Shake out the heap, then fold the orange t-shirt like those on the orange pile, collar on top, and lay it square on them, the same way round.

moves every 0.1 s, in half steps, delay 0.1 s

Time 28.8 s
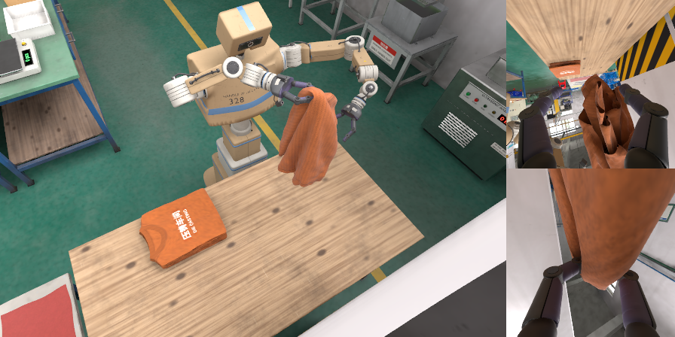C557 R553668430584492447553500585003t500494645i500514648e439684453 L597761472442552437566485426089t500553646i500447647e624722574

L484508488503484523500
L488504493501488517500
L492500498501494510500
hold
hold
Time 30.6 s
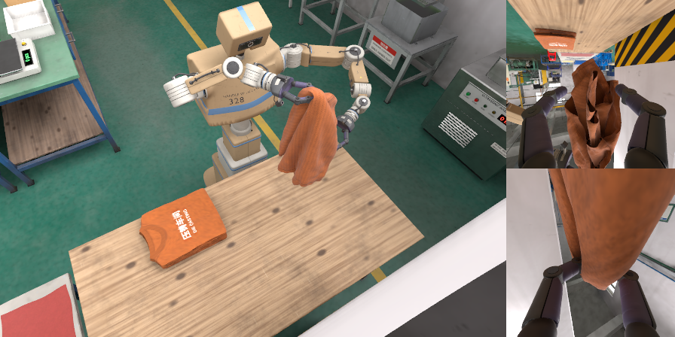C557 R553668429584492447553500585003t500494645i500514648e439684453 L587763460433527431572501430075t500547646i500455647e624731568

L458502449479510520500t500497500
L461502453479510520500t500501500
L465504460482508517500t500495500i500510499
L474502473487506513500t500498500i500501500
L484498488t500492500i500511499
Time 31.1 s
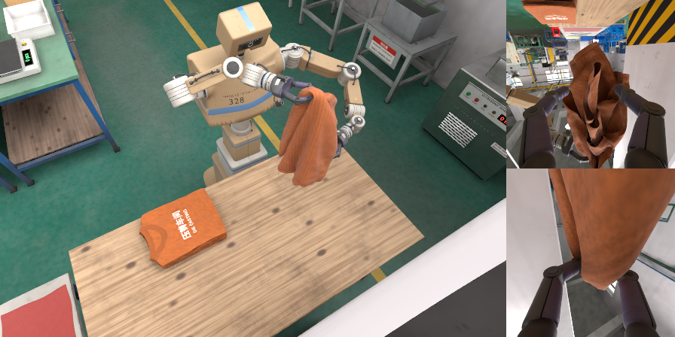C557 R553668429584492447553500585003t500494645i500514648e439684453 L578764447424503435565500424067t500544646i500461647e621743552

Lt500500499i500496500
L496496502t500501500
Li500493500
hold
hold
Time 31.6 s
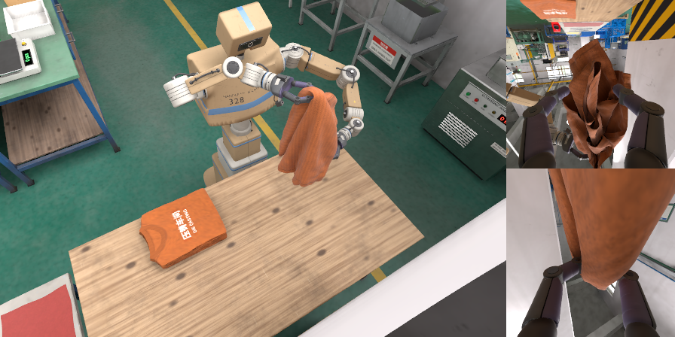C557 R553668430584492447553500585003t500494645i500514648e440684453 L577764446423500436564500423069t500543646i500458647e619746550

hold
hold
L488496493
L478496482
L464496471
L456498464
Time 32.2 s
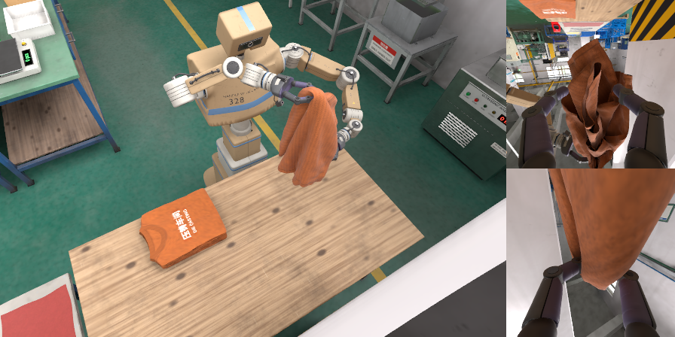C557 R553668430584492447553500585003t500494645i500514648e440684453 L574764443423500436564500423070t500543646i500457646e619746548

L454498460
L456496461
L462496470
L470496480
L483496490
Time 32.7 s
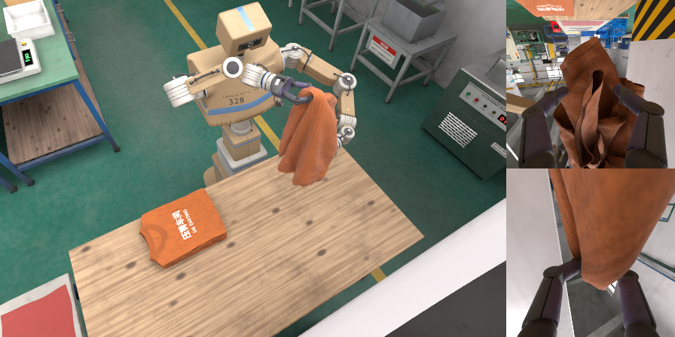C557 R552668429584492447553500585003t500494645i500514648e440684453 L564764434423500436564500423070t500543646i500457646e614748538

hold
hold
L498498503
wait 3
Lt500495500i500505500
hold
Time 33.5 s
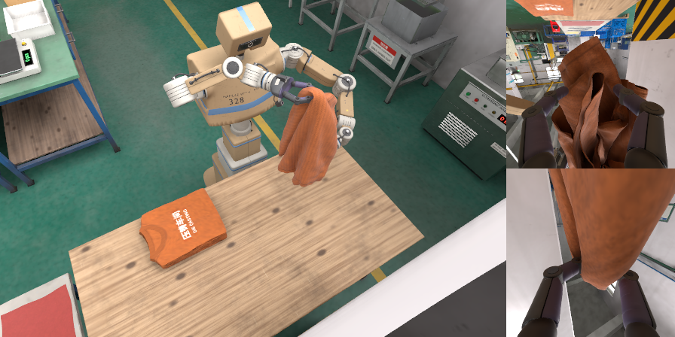C557 R552668429584492447553500585003t500494645i500514648e440684453 L562764433423500436564500423069t500543646i500457646e613748537

Lt500495500i500505500
Lt500495500i500505500
Lt500495500i500505500
Lt500495500i500505500
Lt500495500i500505500
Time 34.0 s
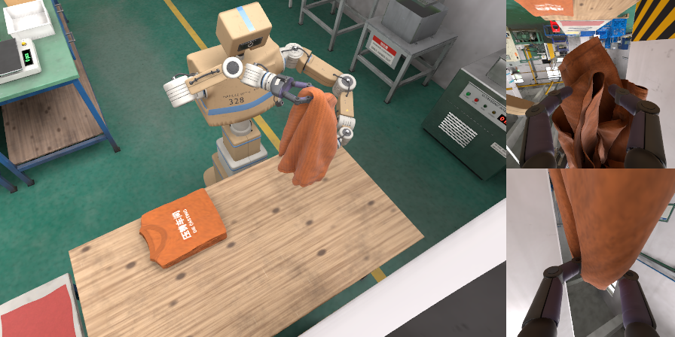C557 R552668429584492447553500585003t500494645i500514648e440684453 L562764433423500436564500423054t500535646i500465647e613748537

Lt500495500i500505500
Lt500495500i500505500
Lt500495500i500505500
Lt500494500i500505500
Lt500494500i500505500
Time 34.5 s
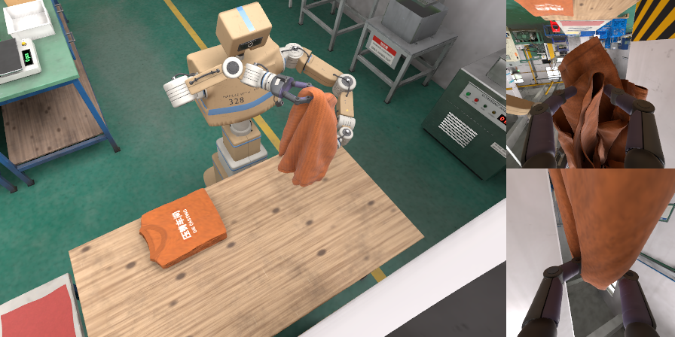C557 R552668429584492447553500585003t500494645i500514648e440684453 L562764433423500436564500423039t500527646i500471647e613748537

Lt500494500i500505500
Lt500494500i500505500
Lt500494500i500505500
Lt500494500i500505500
Lt500494500i500505500
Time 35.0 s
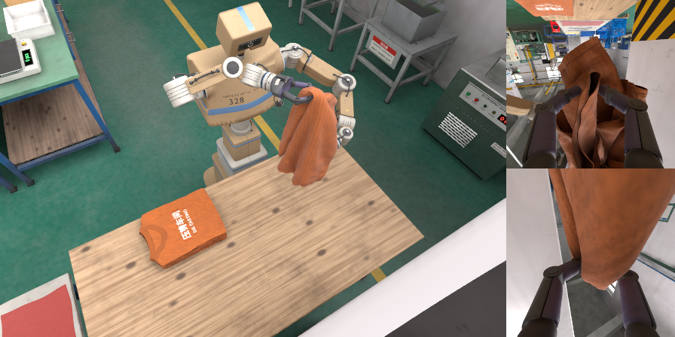C557 R552668429584492447553500585003t500494645i500514648e440684453 L562764433423500436564500423023t500518646i500479647e613748537

Lt500494500i500505500
Lt500494500i500505500
Lt500494500i500505500
Lt500494500i500505500
Lt500494500i500505500
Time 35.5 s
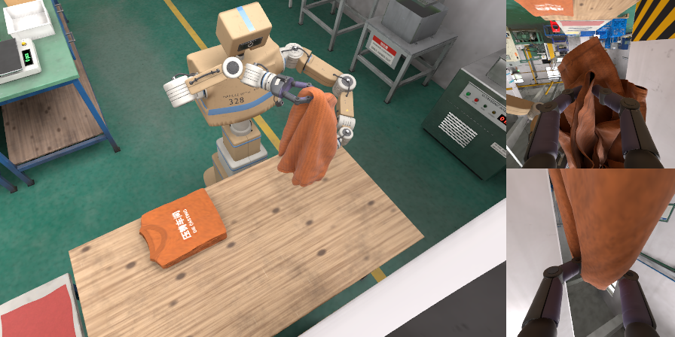C557 R552668429584492447553500585003t500494645i500514648e440684453 L562764433423500436564500423006t500509646i500486647e613748537

Lt500494500i500505500
Lt500495500i500505500
Li500506499
Li500508499
Lt500490495i500513495
Lt500477487i500531483
Lt500466476i500545466
Lt500464473i500548461
Lt500464473
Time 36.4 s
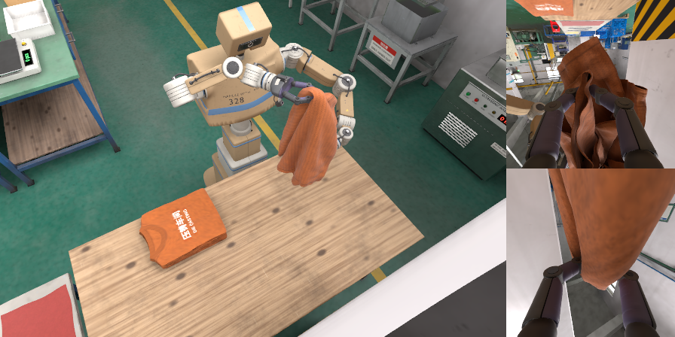C557 R552668429584492447553500585003t500494645i500514648e440684453 L562764433423500436564500423000t500504647i500488648e613748537

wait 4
R488498497 L508482510500498500500
R477500491500502500500 L522462518502494501500
R464502485502504501500 L536440526503490499500
R456502483501506503500 L544426531501486498500
R453502481501506503500 L548418533501486498500e527448552
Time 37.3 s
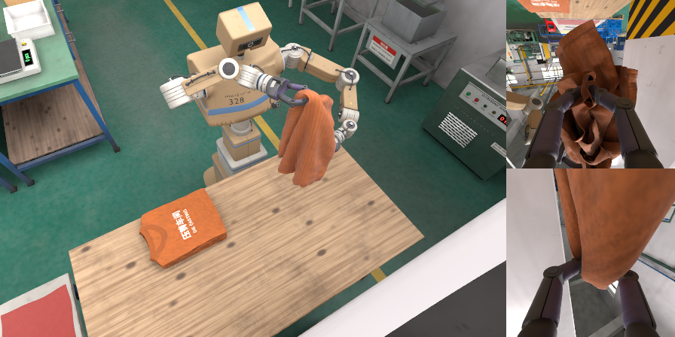C557 R548669427583492445555499584003t500494645i500514648e436684452 L569756436427501431569501427000t500504647i500488648e617744542

R454504479502504504500 L546416532504486498500e521450550
R456506480502504504500 L545416530504486498500e517456550
R458508481501506503500 L542416528501486498500e512460542
R459508482502506501500 L537414527501486498500
R461506483503506502500 L536406526502486497500
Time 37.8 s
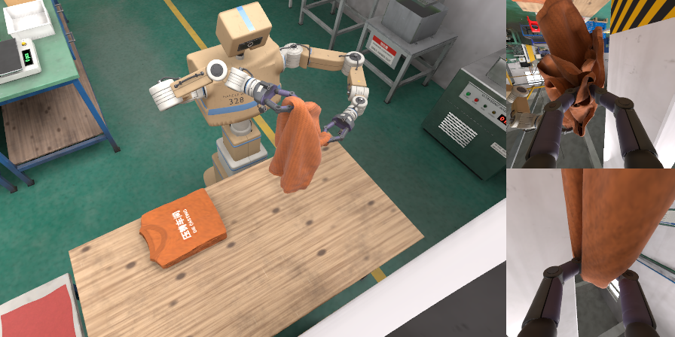C557 R537671421581495441559500581003t500494645i500514648e428685450 L582734444437504422578501437000t500504647i500488648e623732557

R464510485502506504500 L530406523504484498500
R469508486502506504500 L525402520504484498500
R474510489502506504500 L518402516504484498500
R479510492501506503500 L512400512504484498500
R484512495501506503500 L505398508501482498500
